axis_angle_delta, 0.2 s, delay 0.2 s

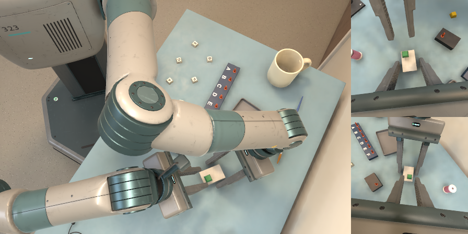R 546 278 89, -7 56 -82, 99 13 0, 30. L 533 336 19, 6 -50 -86, -99 -13 0, 56. Camera 663 190 895, -33 9 -94, 26 97 0

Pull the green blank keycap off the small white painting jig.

right position: -0.1 2.0 -2.8
left position: 0.0 0.0 0.0; gripper: 0.0
